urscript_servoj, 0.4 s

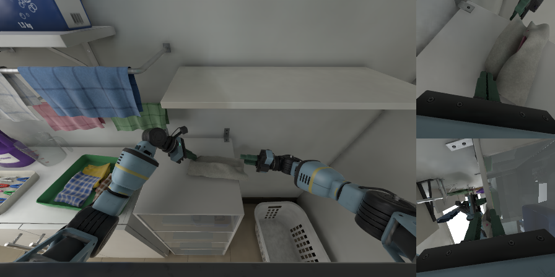R joints 69 36 -78 54 -5 64 -31, 562 -160 887, 17 99 0, 0 0 -100, 20. L joints 54 12 -25 83 57 -84 134, 565 67 897, 17 -63 -76, -97 -25 -1, 1. Torso joints 473. Base. Head 0 43. Camera 151 0 1398, 73 0 -68, 0 -100 0
servoj([1.1996, 0.6366, -1.3673, 0.9468, -0.0801, 1.1237, -0.5439]) # right
rq_move(209) # right
servoj([0.9470, 0.2150, -0.4423, 1.4510, 0.9870, -1.4601, 2.3319]) # left
rq_move(252) # left
set_torso([0.473])
set_base([0.000, 0.000, 0.0000])
set_head([0.0006, 0.7489])

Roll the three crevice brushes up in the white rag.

servoj([1.2021, 0.6426, -1.3664, 0.9552, -0.0807, 1.1217, -0.5397]) # right
servoj([0.9461, 0.2145, -0.4449, 1.4474, 0.9845, -1.4605, 2.3314]) # left
rq_move(253) # left
set_head([-0.0015, 0.7485])
